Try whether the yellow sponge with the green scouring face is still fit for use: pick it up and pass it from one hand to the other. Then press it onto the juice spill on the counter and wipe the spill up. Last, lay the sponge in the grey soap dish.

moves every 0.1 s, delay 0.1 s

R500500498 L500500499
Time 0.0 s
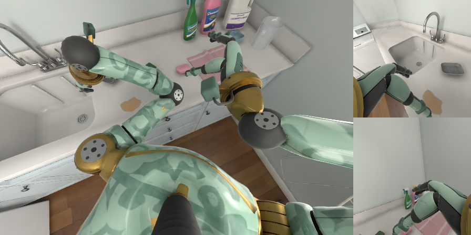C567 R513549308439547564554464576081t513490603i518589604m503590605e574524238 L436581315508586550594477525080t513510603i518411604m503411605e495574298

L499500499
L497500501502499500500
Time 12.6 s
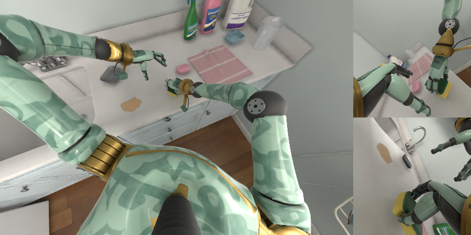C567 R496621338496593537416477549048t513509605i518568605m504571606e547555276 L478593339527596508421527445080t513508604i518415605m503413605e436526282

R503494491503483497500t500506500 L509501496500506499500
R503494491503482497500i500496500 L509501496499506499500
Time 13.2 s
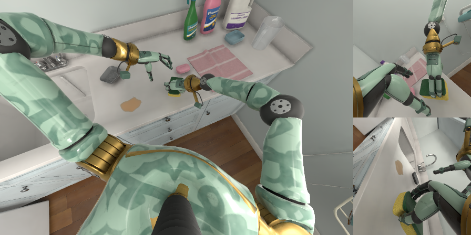C567 R497617333489591539402482513046t513510605i518567606m504570605e556558276 L483593337528596503415527454080t513508604i518415605m503413605e437527284

R503495491502482497500m500499500 L508500495499505500500
R503494491503483497500t500503499 L507500496500504500500
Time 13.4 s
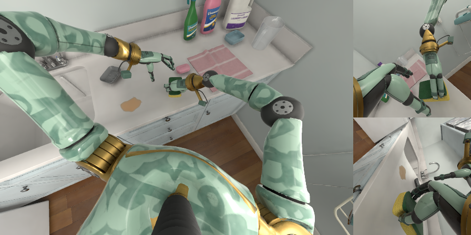C567 R497616332486591539401485499047t513509605i518568606m504570605e557560276 L485594337528596501414526457080t513508604i518415605m503413605e438527285

R503494491503483496500 L506500497500504499500
R503494490503482496500t500506500i500497500m500498500 L505500497500503499500
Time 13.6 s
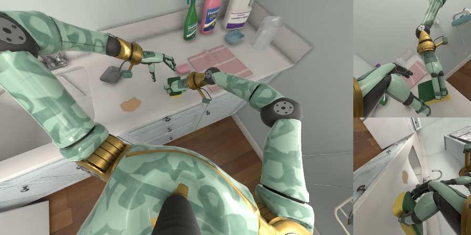C567 R497615330483590539402487486048t513508605i518568606m504570605e558561276 L486594336528596500412526460080t513508604i518415605m503413605e439527285

R503494490502483497500t500506500 L504500497500502500500
R503495491502484497500t500505500i500498500 L504500496500502500500
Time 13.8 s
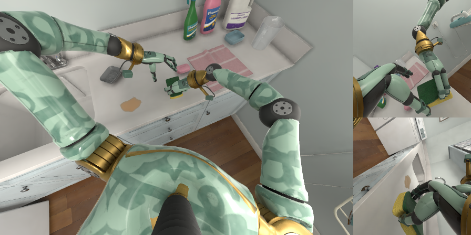C567 R498613328479590538405491470047t513509605i518568606m504570605e557562276 L487594336529596500412527462080t513508604i518415605m503413605e439528286

R502496492502487498500t500503500 L504499496500502500500
R501497494501492498500m500499500 L503500497500502500500
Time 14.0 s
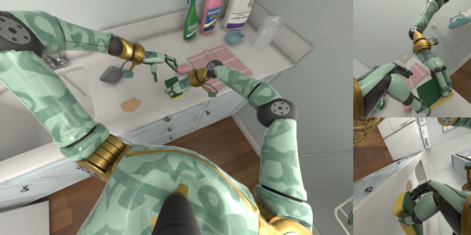C567 R498612327477590537408493461047t513509605i518568606m504570605e557563276 L488594336529596499411527463080t513508604i518415605m503413605e439528286

R501499496501496499500 L502500498
Rt500504500
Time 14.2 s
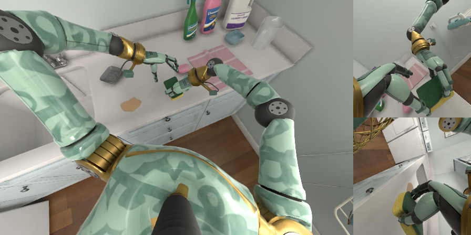C567 R498612327477590537410494457048t512508605i518568606m504570605e555563276 L488594335529596499411527464080t513508604i518415605m503413605e440528287

Rt500507499i500496499m500497499
R501499497t501508499
